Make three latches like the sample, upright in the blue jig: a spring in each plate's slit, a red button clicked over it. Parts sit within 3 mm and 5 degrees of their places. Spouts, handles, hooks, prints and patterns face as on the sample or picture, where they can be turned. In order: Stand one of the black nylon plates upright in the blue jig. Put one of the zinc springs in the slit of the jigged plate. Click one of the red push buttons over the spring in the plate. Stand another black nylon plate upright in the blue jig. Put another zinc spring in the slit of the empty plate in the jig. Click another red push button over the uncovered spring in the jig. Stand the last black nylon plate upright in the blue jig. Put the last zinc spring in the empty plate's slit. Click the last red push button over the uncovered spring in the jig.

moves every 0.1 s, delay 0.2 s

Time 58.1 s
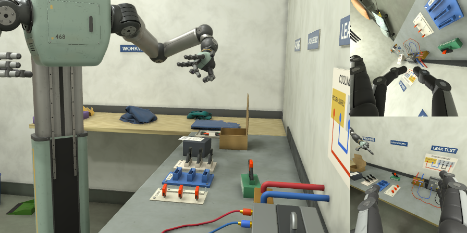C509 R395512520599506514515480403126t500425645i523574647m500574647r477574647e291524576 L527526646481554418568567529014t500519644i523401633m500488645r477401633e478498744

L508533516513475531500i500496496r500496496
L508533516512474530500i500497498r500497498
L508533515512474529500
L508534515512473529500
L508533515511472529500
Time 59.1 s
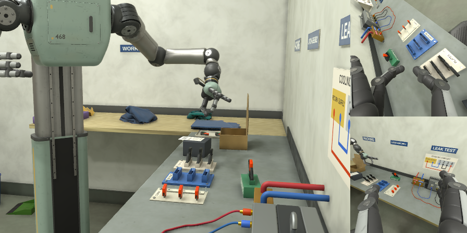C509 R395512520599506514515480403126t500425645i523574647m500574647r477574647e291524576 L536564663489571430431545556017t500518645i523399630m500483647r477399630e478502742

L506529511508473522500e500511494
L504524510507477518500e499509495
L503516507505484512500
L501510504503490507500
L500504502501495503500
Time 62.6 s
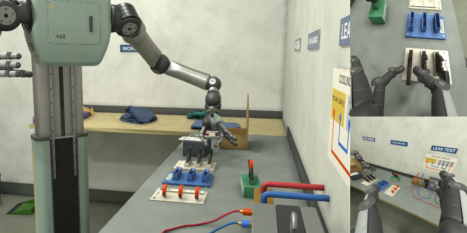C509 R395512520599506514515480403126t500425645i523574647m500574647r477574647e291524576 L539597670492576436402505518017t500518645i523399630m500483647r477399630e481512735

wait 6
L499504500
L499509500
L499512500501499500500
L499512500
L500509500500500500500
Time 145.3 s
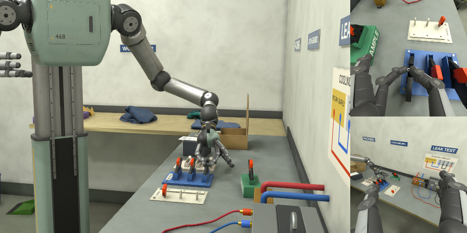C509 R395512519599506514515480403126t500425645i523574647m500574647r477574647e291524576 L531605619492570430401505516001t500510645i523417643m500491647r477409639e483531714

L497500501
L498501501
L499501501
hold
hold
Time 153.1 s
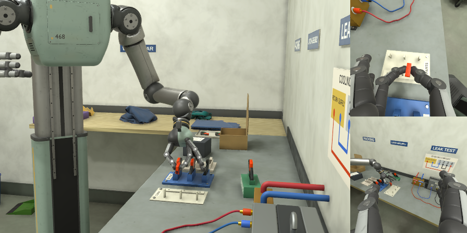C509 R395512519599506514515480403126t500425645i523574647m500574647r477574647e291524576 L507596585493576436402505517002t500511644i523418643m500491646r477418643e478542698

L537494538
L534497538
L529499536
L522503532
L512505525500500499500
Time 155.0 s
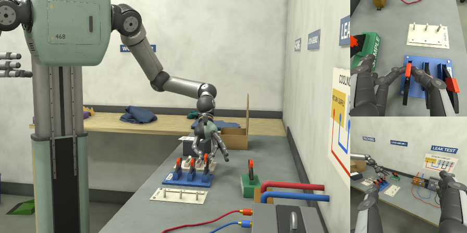C509 R395512519599506514515480403126t500425645i523574647m500574647r477574647e291524576 L528597615496576435401508515002t500511644i523421645m500491646r477422645e481532715

L501504506
L502502505
L501501505
L500501505
L500503504
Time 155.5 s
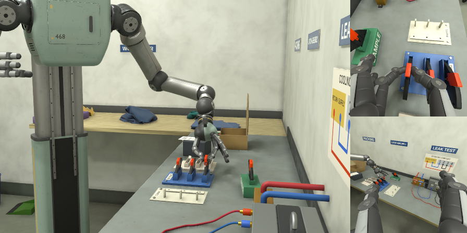C509 R395512519599506514515480403126t500425645i523574647m500574647r477574647e291524576 L529599618497576435401508514002t500511644i523421645m500491646r477422645e480532716

L500505502
L500506500
hold
L499501501
hold
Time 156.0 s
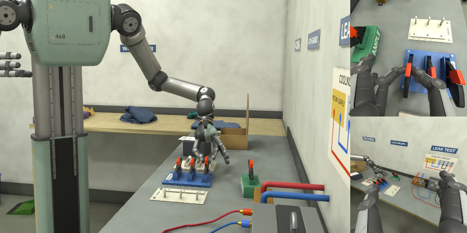C509 R395512519599506514515480403126t500425645i523574647m500574647r477574647e291524576 L529602619497576435401508514002t500511644i523421645m500491646r477422645e480532716

hold
L500501501
L500504501
L500505500
L499505500
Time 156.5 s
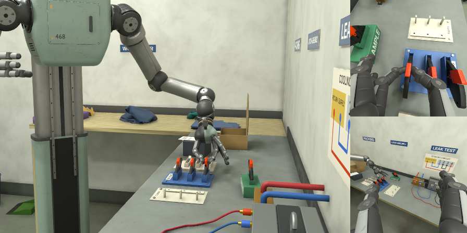C509 R395512520599506514515480403126t500425645i523574647m500574647r477574647e291524576 L529602619497576435401508514002t500511644i523421645m500491646r477422645e480532715

L499507501
L499511502
L499515502
L500517502
L500517502
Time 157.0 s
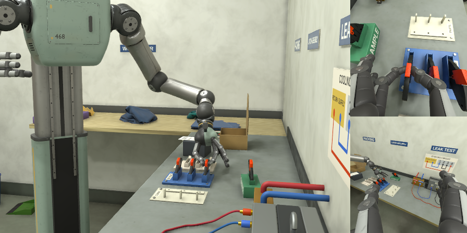C509 R394512520599506514515480403126t500425645i523574647m500574647r477574647e291524576 L529604618497575434401509514002t500510644i523421645m500490646r477422645e480533714

L500517502
hold
hold
L500507502
L500499502
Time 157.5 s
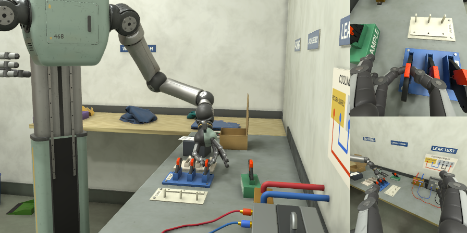C509 R394512520599506514515480403126t500425645i523574647m500574647r477574647e291524576 L529605618498574433402510514002t500509643i523421645m500490645r477422645e480533714

L500495502
L500493502
hold
L498496501500500500500i500501500m500541472
hold
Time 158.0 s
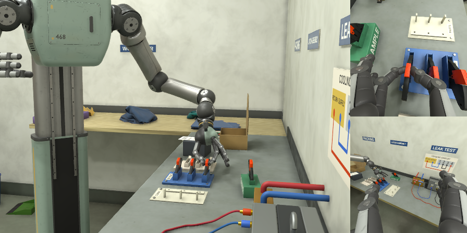C509 R396512519599506514515480403126t500425645i523574647m500574647r477574647e291524576 L530603619497576435401508514002t500510643i523421645m500490646r477422645e480532715

hold
hold
L500500501
hold
hold
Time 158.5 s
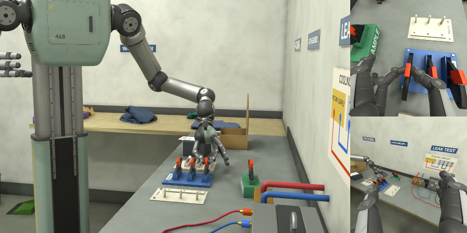C509 R395512519599506514515480403126t500425645i523574647m500574647r477574647e291524576 L529603619497576435401508514002t500510643i523422645m500490646r477422645e480532715

hold
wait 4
L499502501
L499504501
L500504500
L500503500
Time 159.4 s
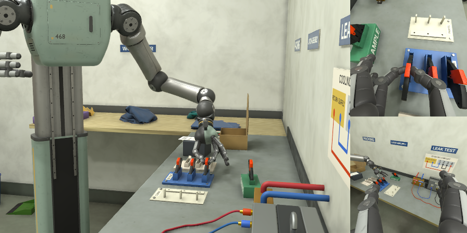C509 R395512519599506514515480403126t500425645i523574647m500574647r477574647e291524576 L529603619497576435401508514002t500510643i523422645m500490646r477422645e480532715

hold
hold
Lt500490495i500493497m500524487r500494497
Lt500514500i500483490m500493499r500483490
Lt500513499i500483490
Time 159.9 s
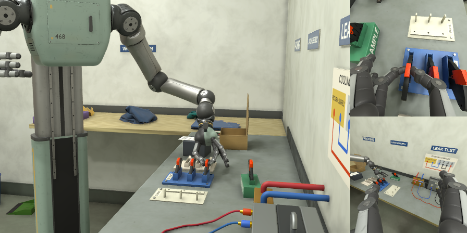C509 R395512519599506514515480403126t500425645i523574647m500574647r477574647e291524576 L529604618497576435401508514002t500510643i523422645m500490646r477422645e480533715

Lt500512498i500484489m500493499r500484489
Lt500507499i500487490m500490500r500487490
Lt500502500m500496501
Lt500496502i500494495m500498501
Lt500494502m500501501
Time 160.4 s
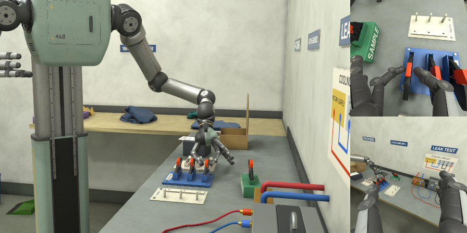C509 R395512519599506514515480403126t500425645i523574647m500574647r477574647e291524576 L530604619497576435401508514022t500521642i523400631m500482645r477400631e480532715

hold
hold
Lm500501501
hold
L500498501
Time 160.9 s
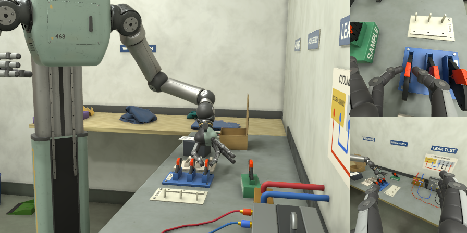C509 R395512519599506514515480403126t500425645i523574647m500574647r477574647e291524576 L529605619497576435401508514017t500516644i523396628m500481646r477397629e480533715

L499493501
L499485501
L499472502
L499460505
L497456515
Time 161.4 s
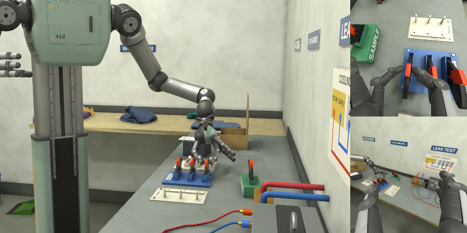C509 R395512519599506514515480403126t500425645i523574647m500574647r477574647e291524576 L529600619497576435401508514016t500515644i523396628m500482647r477397629e480531717

L494456524
L493461531
L493469533
L494478527
L496484520
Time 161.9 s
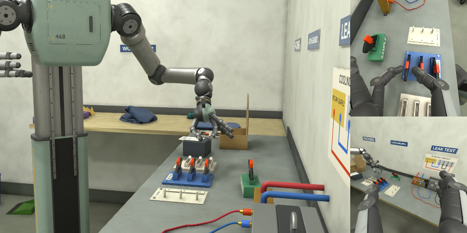C509 R395512520599506514515480403126t500425645i523574647m500574647r477574647e291524576 L527578630497576435401508514015t500515644i523396628m500482647r477397629e477522729

L498491512
L499495506
L499498503
hold
hold
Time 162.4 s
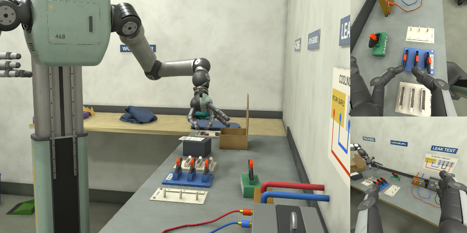C509 R395512519599506514515480403126t500425645i523574647m500574647r477574647e291524576 L526572637497576435401508514015t500515644i523396628m500482647r477397629e474519732

hold
hold
hold
hold
hold
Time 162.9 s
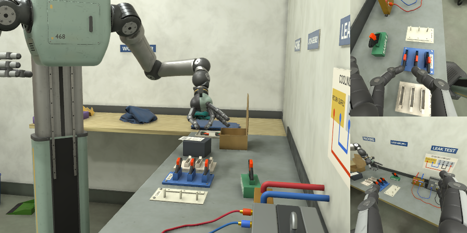C509 R395512519599506514515480403126t500425645i523574647m500574647r477574647e291524576 L526572637497576435401508514015t500515644i523396628m500482647r477397629e474519732

hold
hold
hold
hold
hold
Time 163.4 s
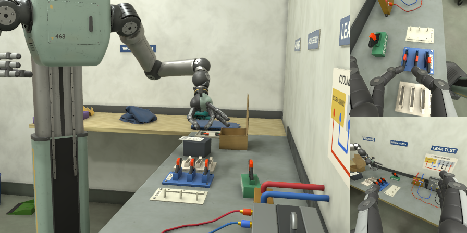C509 R395512519599506514515480403126t500425645i523574647m500574647r477574647e291524576 L526572637497576435401508514015t500515644i523396628m500482647r477397629e474519732

done
